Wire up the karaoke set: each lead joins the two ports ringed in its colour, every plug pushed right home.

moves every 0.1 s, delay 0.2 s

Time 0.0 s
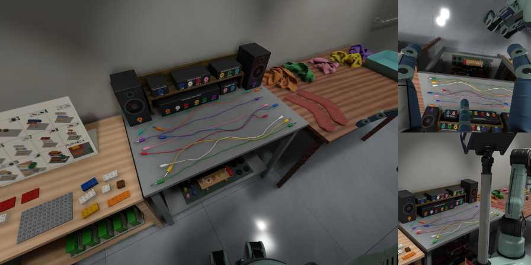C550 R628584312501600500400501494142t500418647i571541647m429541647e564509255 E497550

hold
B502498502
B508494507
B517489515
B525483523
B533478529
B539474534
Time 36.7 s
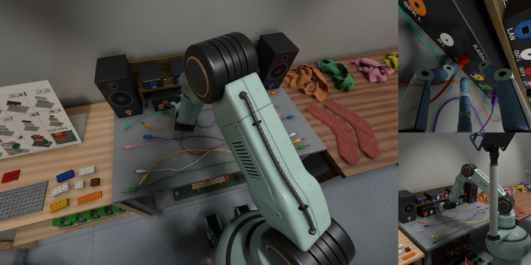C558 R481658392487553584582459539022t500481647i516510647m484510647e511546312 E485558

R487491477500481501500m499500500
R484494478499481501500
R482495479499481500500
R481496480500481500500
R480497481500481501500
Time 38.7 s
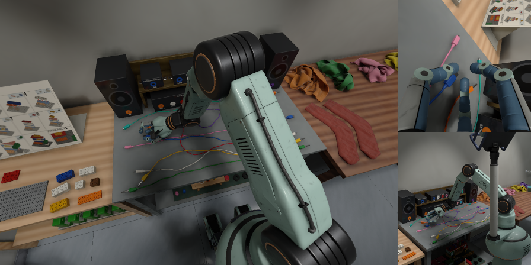C558 R439659348416554498472460587023t500480647i516510647m483510647e514549315 E485558

R487506492500489500500
R492503495500494500500
hold
hold
R500500501500500500500
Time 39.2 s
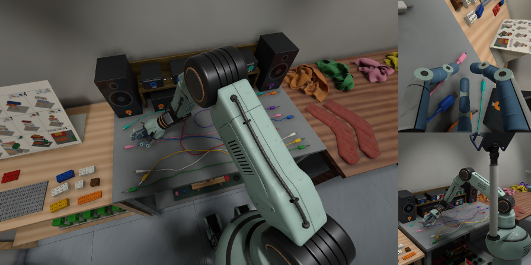C558 R431663343419555480454461579023t500480647i516510647m483510647e509556317 E485558

hold
R500500500
R499500499
R493500498
R486500497
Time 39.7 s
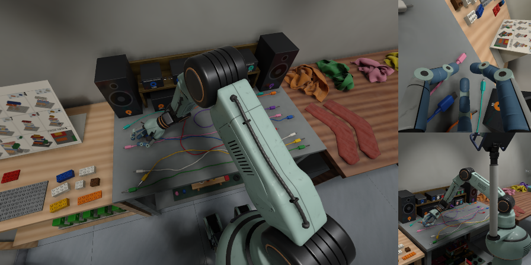C558 R431663343419555480454461579023t500480647i516510647m483510647e509556317 E485558

R480502495
R476505494
R480511494
R486515496
R492515498
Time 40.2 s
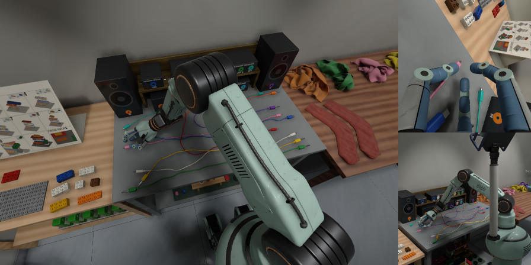C558 R421664340419555480454461579023t500480647i516510647m483510647e505558316 E485558

R497513499
R500511500
R500507501
R500504500
hold
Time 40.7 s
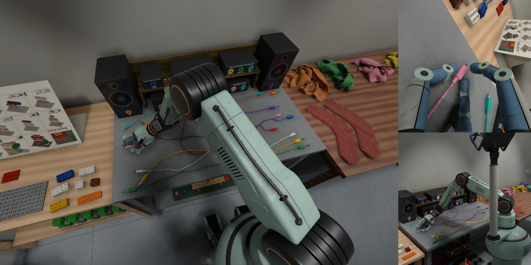C558 R418672340419555480454461579023t500480647i516510647m483510647e501565316 E485558

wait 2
R500503500t500504500i495497499m503497500
R500504500
R500504500t500504501i495497500
Rt500504501i496498501m502496501
Rt500498500i496498500m498499500
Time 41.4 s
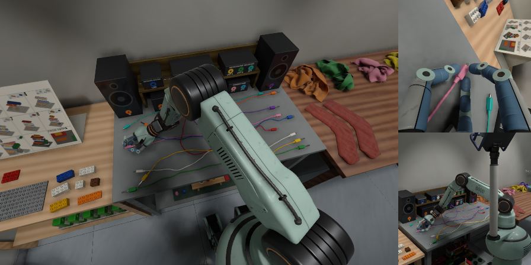C558 R418672340419554480454460579015t500485646i513508646m487510646e501566317 E485558

Rt500497500i495497500
Ri495497500
Ri495497500
Rt500500501i498499498m500498500
Rt500503499i495497496m504495498
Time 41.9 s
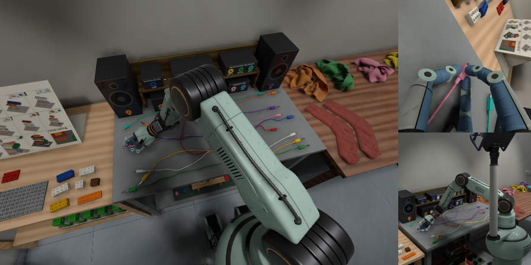C558 R418673340419554480454460580009t500486646i507504647m488510646e501566317 E485558

R501501500t500506497i492495493m508493495
R504496502i492495495
R509489505500501500500t500506497m507493496
R519483509500504501500t500504499i497498499m504495498
R528481513500508501500i497499499
R537481517500512500500
